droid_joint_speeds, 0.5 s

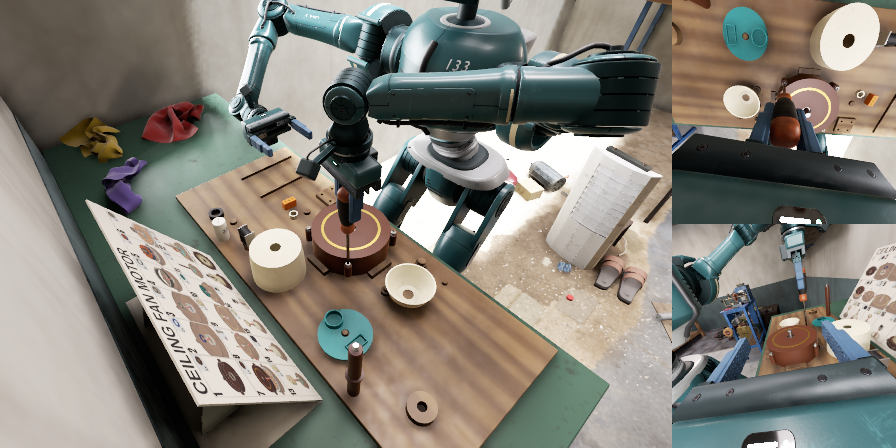R joints 110 72 -139 110 -163 -58 54, 382 -174 1010, 3 100 1, 100 -3 0, 100. L joints 123 28 -114 96 -61 82 50, 456 111 1041, -1 0 -100, -16 -99 1, 29. Torso joints 361. Base. Camera 784 460 1485, -46 -54 -71, -75 66 -1

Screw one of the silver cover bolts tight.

[0.01, 0.00, 0.00, 0.01, 0.00, 0.00, 0.01, 0.09, -0.16, 0.04, 0.24, 0.03, -0.18, 0.15, -1.84, 1.00, -0.003, 0.000, 0.000, 0.000]
